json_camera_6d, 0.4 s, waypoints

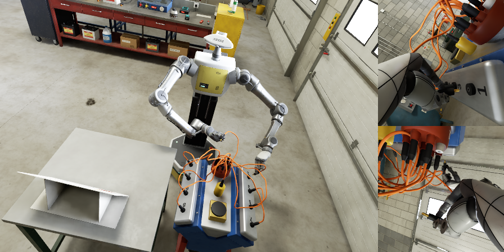R 216 69 1423, 49 -3 -87, 67 65 36, 0, tips 17 39 133, 18 59 135, 7 48 68, -11 46 60. L 453 304 1465, -17 98 5, 60 6 80, 1, tips 17 -39 134, 17 -63 135, 7 -48 68, -11 -46 60. Base. Camera 1200, 14 -73 -66
{"right": {"position": [0.216, 0.069, 1.423], "rotation": [-0.552, 0.763, -0.337, 0.674, 0.646, 0.357], "gripper": 0.000, "thumb": [0.017, 0.039, 0.133], "index": [0.018, 0.059, 0.135], "middle": [0.007, 0.048, 0.068], "ring": [-0.011, 0.046, 0.060]}, "left": {"position": [0.453, 0.304, 1.465], "rotation": [-0.786, -0.165, 0.596, 0.596, 0.059, 0.801], "gripper": 0.001, "thumb": [0.017, -0.039, 0.134], "index": [0.017, -0.063, 0.135], "middle": [0.007, -0.048, 0.068], "ring": [-0.011, -0.046, 0.060]}, "base": [0.000, 0.000, 0.000]}

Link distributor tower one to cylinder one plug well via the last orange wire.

{"right": {"position": [0.233, 0.091, 1.434], "rotation": [-0.464, 0.881, 0.095, 0.839, 0.402, 0.367], "gripper": 0.000, "thumb": [0.021, 0.072, 0.117], "index": [0.024, 0.029, 0.118], "middle": [0.007, 0.048, 0.069], "ring": [-0.011, 0.045, 0.061]}, "left": {"position": [0.453, 0.304, 1.465], "rotation": [-0.786, -0.165, 0.596, 0.596, 0.059, 0.801], "gripper": 0.000, "thumb": [0.021, -0.075, 0.117], "index": [0.024, -0.030, 0.117], "middle": [0.007, -0.048, 0.069], "ring": [-0.011, -0.045, 0.061]}, "base": [0.000, 0.000, 0.000]}
